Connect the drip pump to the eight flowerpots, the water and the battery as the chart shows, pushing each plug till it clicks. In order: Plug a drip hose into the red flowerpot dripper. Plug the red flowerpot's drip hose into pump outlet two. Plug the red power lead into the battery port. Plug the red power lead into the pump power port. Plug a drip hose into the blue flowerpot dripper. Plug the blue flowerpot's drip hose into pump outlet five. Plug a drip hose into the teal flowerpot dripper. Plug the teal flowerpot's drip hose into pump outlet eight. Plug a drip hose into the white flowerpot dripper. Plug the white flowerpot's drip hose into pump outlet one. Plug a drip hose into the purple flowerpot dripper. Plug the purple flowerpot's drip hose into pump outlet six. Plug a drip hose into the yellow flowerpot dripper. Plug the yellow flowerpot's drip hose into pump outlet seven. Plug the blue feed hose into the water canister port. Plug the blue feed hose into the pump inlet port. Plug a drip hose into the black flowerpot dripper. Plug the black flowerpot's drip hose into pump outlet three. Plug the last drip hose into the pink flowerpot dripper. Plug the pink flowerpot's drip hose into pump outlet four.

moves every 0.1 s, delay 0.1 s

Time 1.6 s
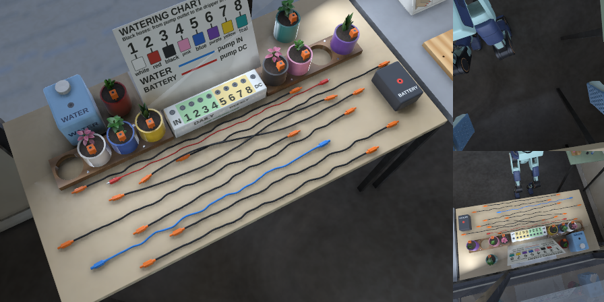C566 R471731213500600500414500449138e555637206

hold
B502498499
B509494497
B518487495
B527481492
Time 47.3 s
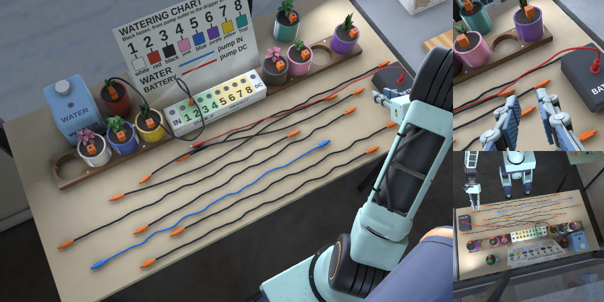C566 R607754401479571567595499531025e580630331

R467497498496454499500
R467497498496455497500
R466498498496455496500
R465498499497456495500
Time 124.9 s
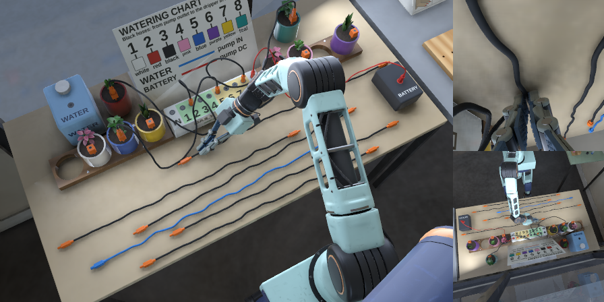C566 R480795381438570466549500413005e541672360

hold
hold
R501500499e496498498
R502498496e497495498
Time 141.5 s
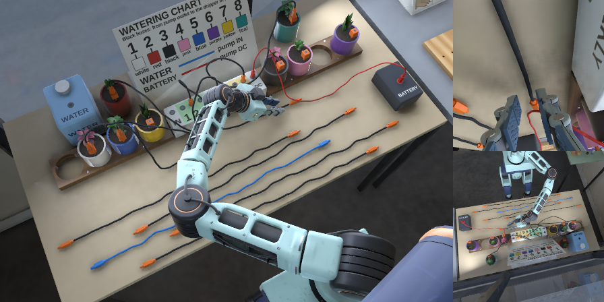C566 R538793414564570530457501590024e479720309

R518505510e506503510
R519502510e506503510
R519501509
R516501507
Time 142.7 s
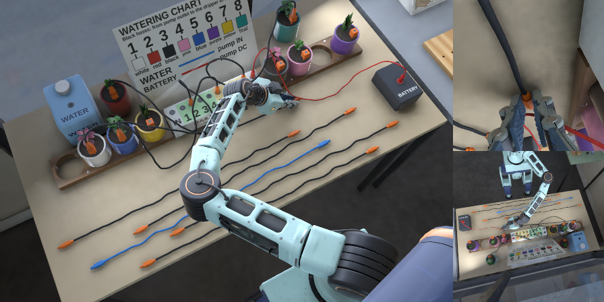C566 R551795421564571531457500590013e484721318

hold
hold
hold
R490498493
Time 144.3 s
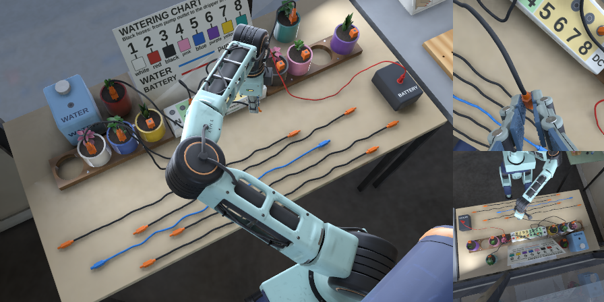C566 R516757397503600500521499598012e483672315

R460484486511527531500e504463470
R457495485514527529500e498472460
R456505485517526526500
R460515487517523521500
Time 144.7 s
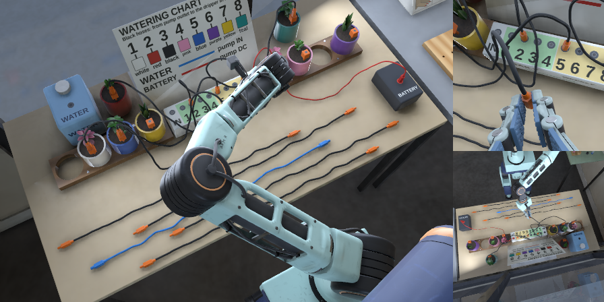C566 R497752390463589527559500581012e485656303

R463523490516520516500
R462529498512515511500
R457532510507507505500
R459529520502502502500
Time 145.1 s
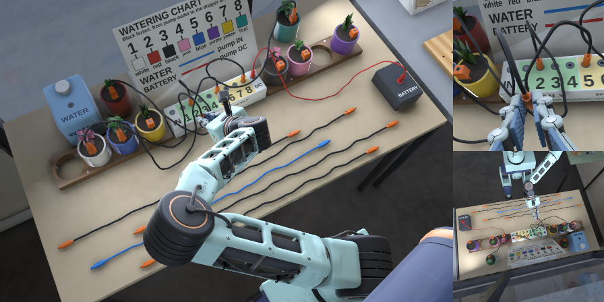C566 R480763387456572554578500563012e479660286

R470520522
R483510517e497514511
R492504508
hold
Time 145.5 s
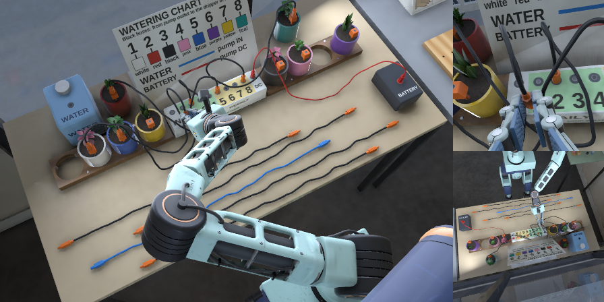C566 R469770395456571555578501562012e475669289

hold
hold
hold
R499502516501500501500
R497504531502500502500
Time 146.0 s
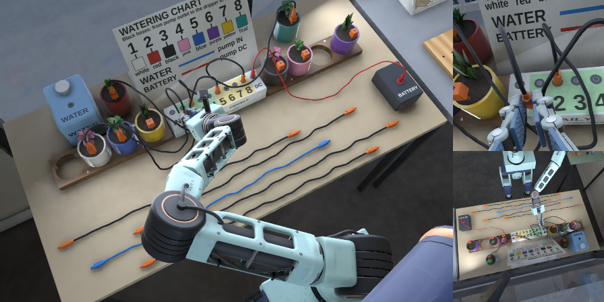C566 R469770395456571555578501562012e475670289

R494508529
R491509518e499514512
R493508509501500500500
R496507505
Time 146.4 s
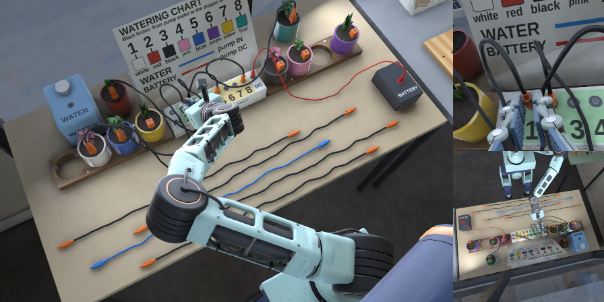C566 R467773406455570556578501562012e476675298

R499505502501500500500
R499504501
R499504500
R500505501
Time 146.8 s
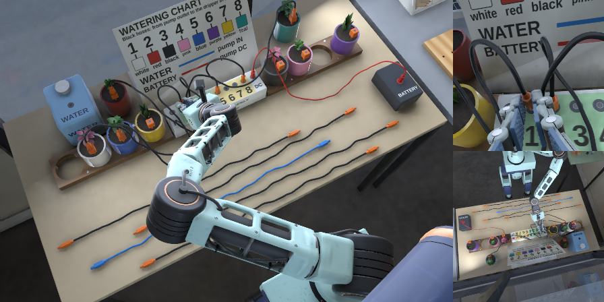C566 R465775407455569557578500562012e475678298

R500507500
R501510500
R501512500
R501512499
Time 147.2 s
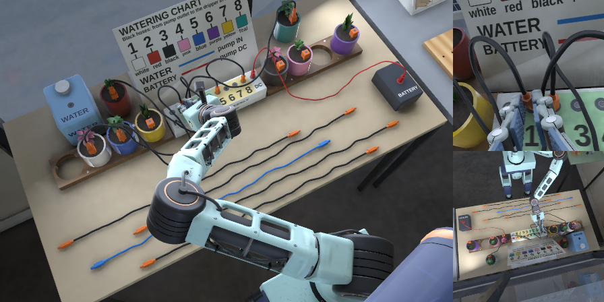C566 R465777407454568557578500562012e475680299

R501513499
R501515499
hold
hold
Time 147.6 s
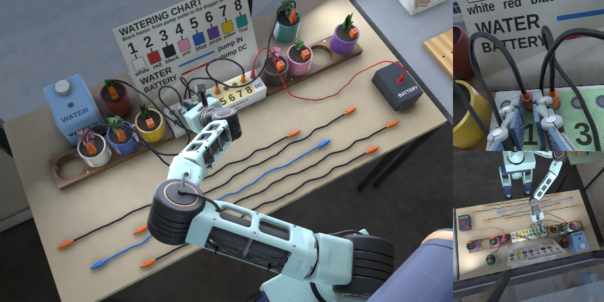C566 R465779407454567558578500562012e474682299

hold
hold
R500504500
R500499500e501494500
R500498500e501495500
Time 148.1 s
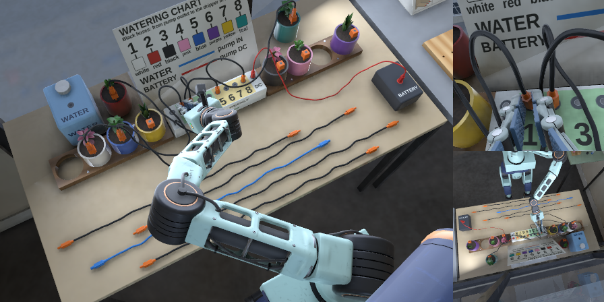C566 R465779408454568558578500562012e474681299

R500498500e500498499
hold
hold
R500498500500500500510
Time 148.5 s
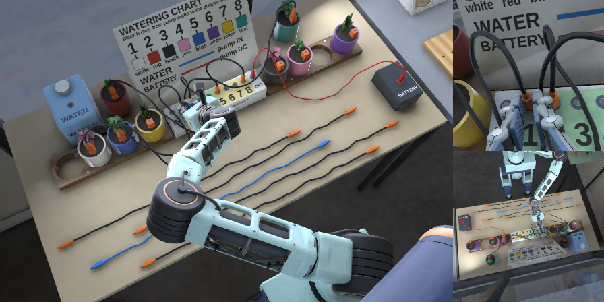C566 R465779408455569557578500562012e475681299

R500498500500500500509
hold
hold
R503496497
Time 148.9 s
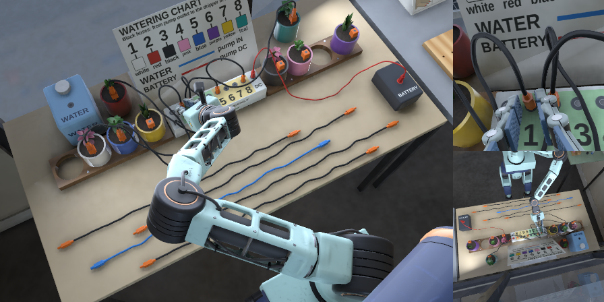C566 R465778408455569557578500562021e475680299

R507488492
R514478483
R523471472e503473479
R529468467496496497503e508464483
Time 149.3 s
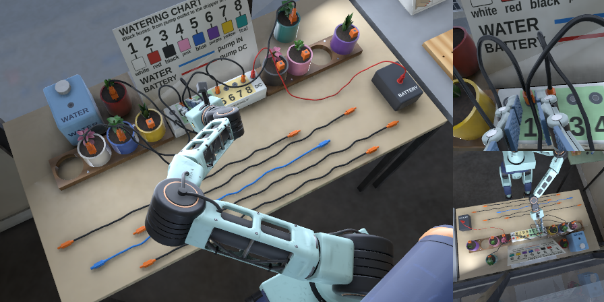C566 R469773404455569557578500562021e475675296

R533468469490489491500e518454500
R536472476485482486500e520461513
R538478483482478481500e517476521
R539484488482476477500e512490524
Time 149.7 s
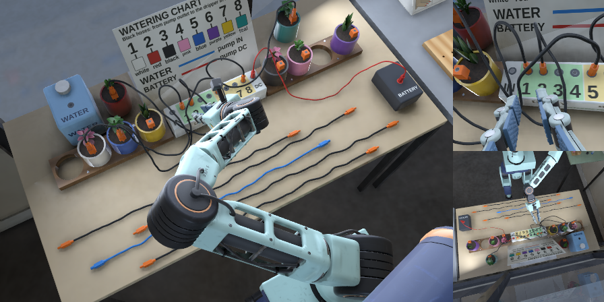C566 R482759391456580541568500573024e481658293

R541486492484475474500e506501523
R543489493487475472500e500511518
R544492493489474470500e495518512
R543498494492475470500e490523504
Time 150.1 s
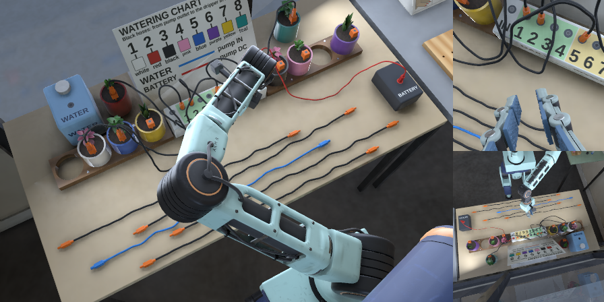C566 R500753386481598508537499593024e484657302

R543503495494474469500e486528496
R541511497497474469500e482536487
R538520500501474469500e479544478
R536528502504474469500e478552469
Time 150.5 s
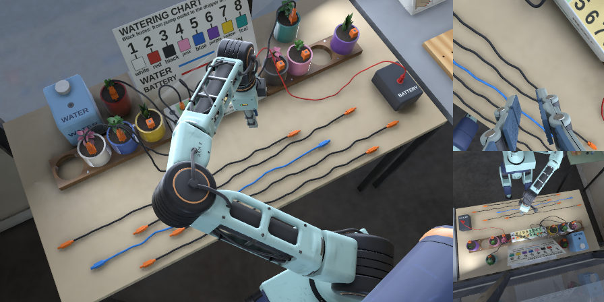C566 R518754384524597500499500600024e478669300

R533534503507475470500e480561460
R531539505508478474500e486564462
R530543509507483481500
R528541511505490489500
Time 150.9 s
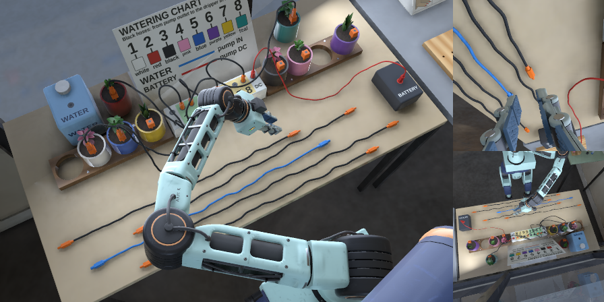C566 R533768385558578523464500593024e470693286

R521532509503495495500
R512521505
R505510502
hold
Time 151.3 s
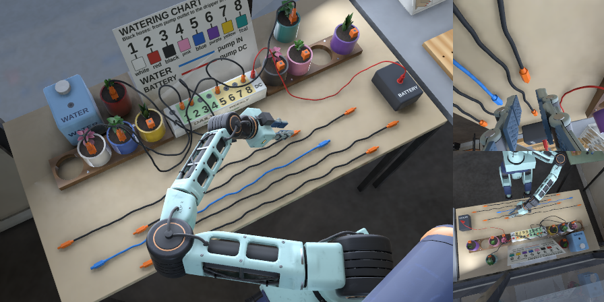C566 R542782389563570532455500589024e471706287

hold
hold
hold
R506508504
R512517507
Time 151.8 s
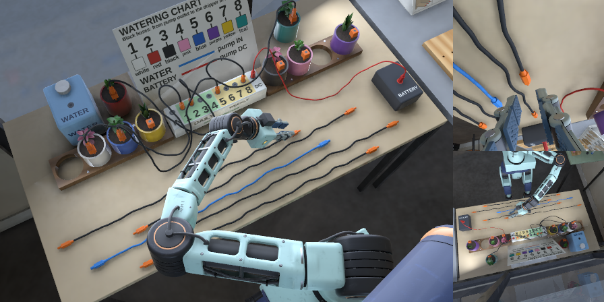C566 R542783389563571532455500589024e471706287

R513522508e504514515
R509520506500499500500e503512510
R505513503e502507506
R502507501500498500500e501503502
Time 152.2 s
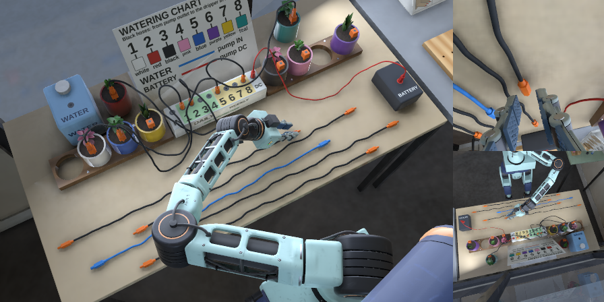C566 R547791392563571532454500589024e472711293

R499503503500497500500e500500500
R497501505e500500501
R498501504500498500500e500498502
R499503502500498500500e500500500
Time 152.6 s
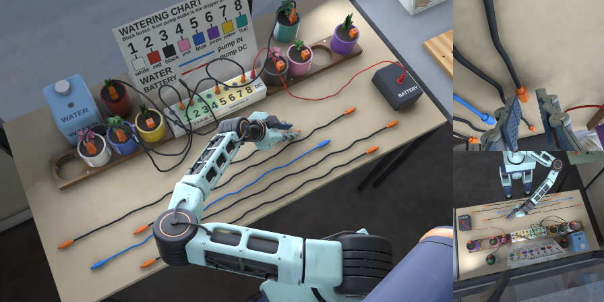C566 R547793393562571534452500588024e472711293

R500506500e500502499
R501508499e500502499
R501507499e500501500
R501503499e500501499
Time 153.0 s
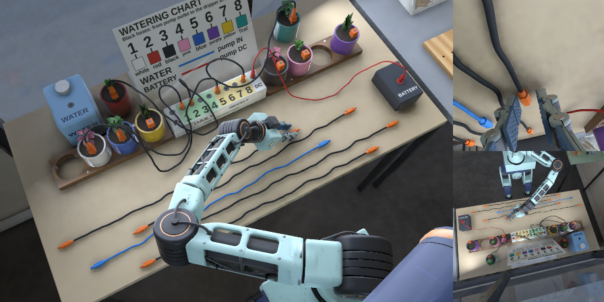C566 R547795393562571535450500587024e473712293

Re500501499
hold
hold
R501501499499500500490
R501501499499500500490
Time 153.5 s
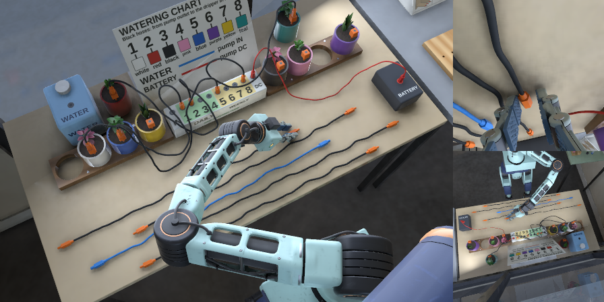C566 R547795393562570535450500587024e473712293

R501501499500500501490
R500501499500500500484
hold
hold
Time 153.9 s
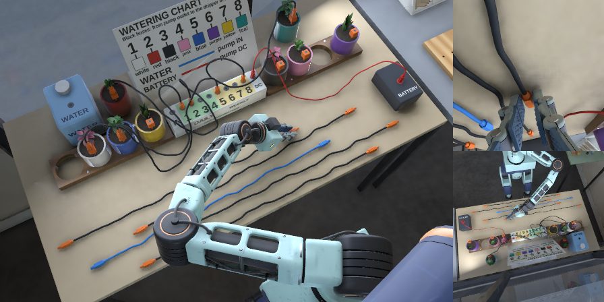C566 R547795393561571535450500587014e473712293

hold
hold
hold
hold
R500490500
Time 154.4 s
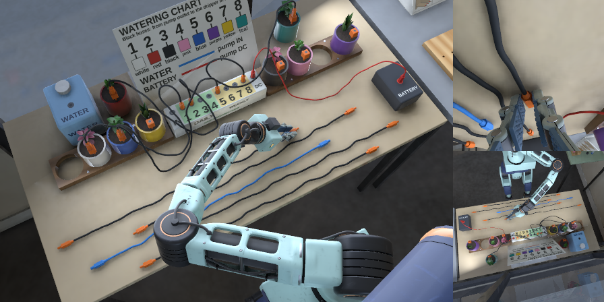C566 R547796393562570535450500587014e473712293

R501477500499501502500
R502461504497508506500e500467516
R506453507495516511500e506460534
R511453513493524517500
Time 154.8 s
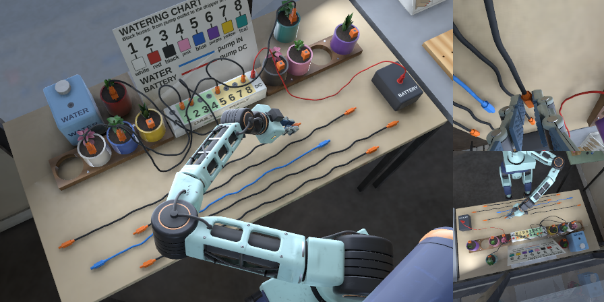C566 R547784394559575529457500590014e472704296

R516458517493530522500
R522464520495533525500
R526467523499534526500
R528473524502532525500e556466557
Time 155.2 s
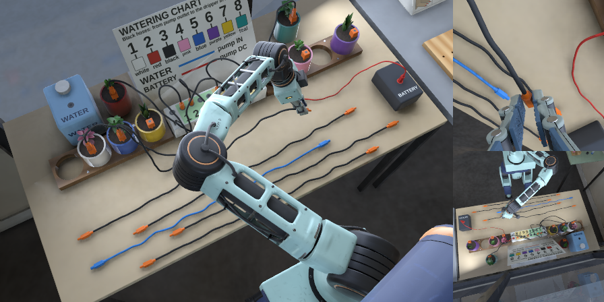C566 R555766401537593500500500600014e485682323

R530476525505533525500e559472549
R531481524509532524500e556475538
R532483525512533523500e553476529
R532485524515533522500e547478520
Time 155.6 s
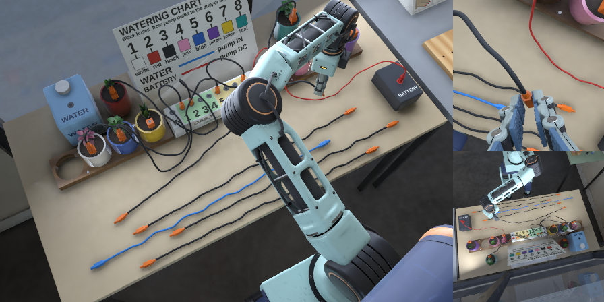C566 R568756412501600500548500588014e509669344

R531488524517532520500e538480512
R529490523519533517500e527482505
R527492524521533514500e517485500
R526495525523533511500e507488497
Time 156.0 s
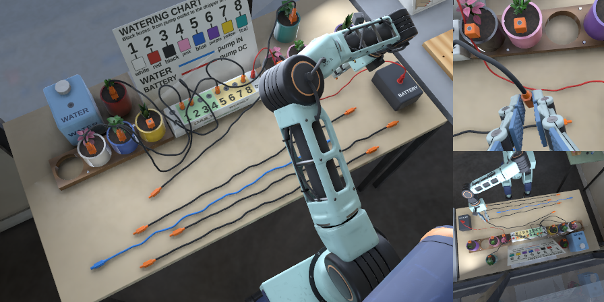C566 R581751422479593531584501554014e527661350

R524498526523532508500e500494497
R525501533521529505500e497504501
R525505540517523502500e499516507
R520511548510514500500e507524514
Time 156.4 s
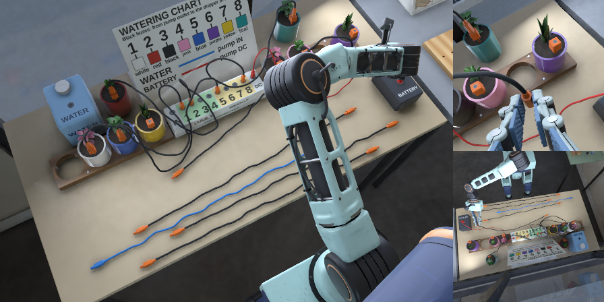C566 R592750435491575566599501513014e529658350

R513515550e515528518
R505514541e514524515
R500511528e508518509
R498506514
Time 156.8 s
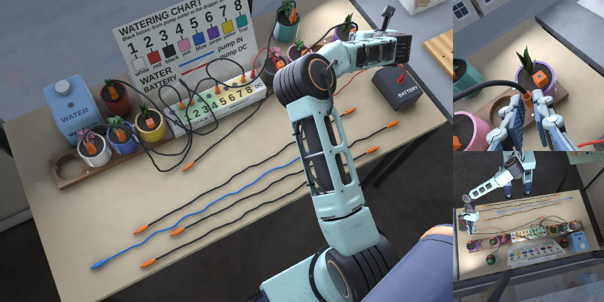C566 R598755454496571570600500505014e535669357

R498503505501500500500
hold
hold
hold
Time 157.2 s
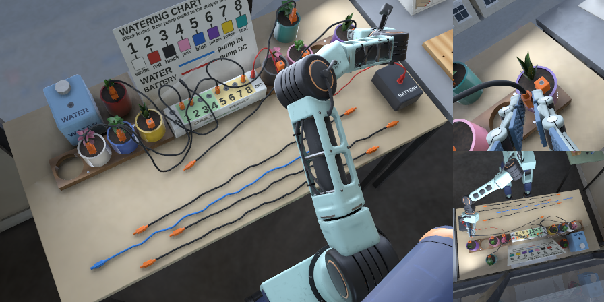C566 R597756457497570571600500504014e536671358

hold
hold
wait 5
R511504509
R520506519
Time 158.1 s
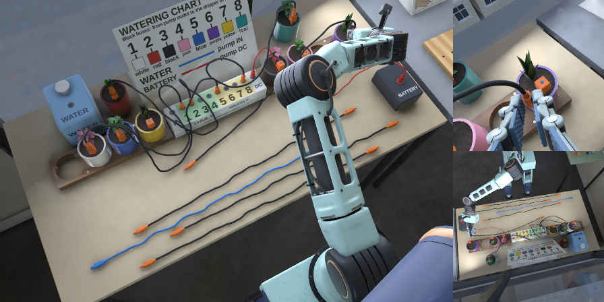C566 R598756457497571571600500505014e536671358

R515506522
R504503520
R499501514e503510503
R499501506
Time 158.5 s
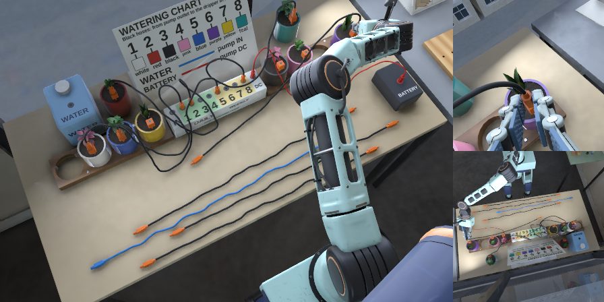C566 R603758466496571571600500505014e544676361

R499501502
R499502501
R500504501
R501505500
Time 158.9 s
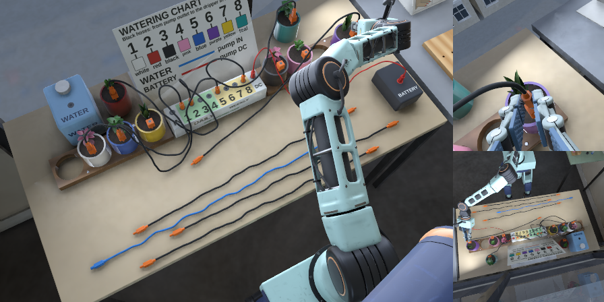C566 R603759467497571571600500504014e544678362

R500507500
R500511499
R500512499
R501512499
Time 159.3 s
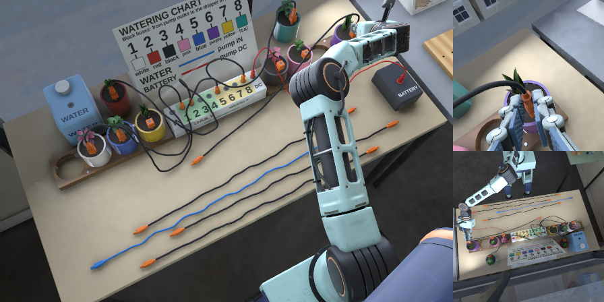C566 R603761467497570572600500504014e545679362

R501514499
R501516499
hold
R500512498
